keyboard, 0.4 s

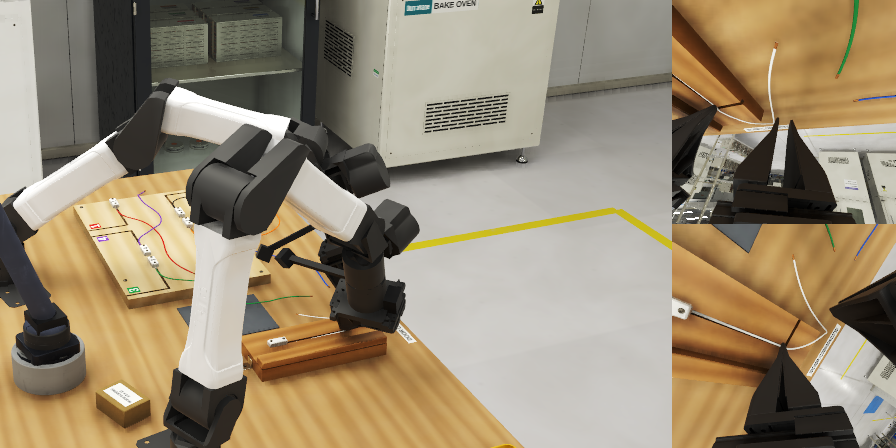R 56 883 1444, 13 90 41, 31 -43 85, 0. L 59 879 1536, 44 89 -8, 13 3 99, 14. Camera 914, 2 44 90, 100 -5 0

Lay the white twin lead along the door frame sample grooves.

L> d11 f3 s15 i1 q6 l2
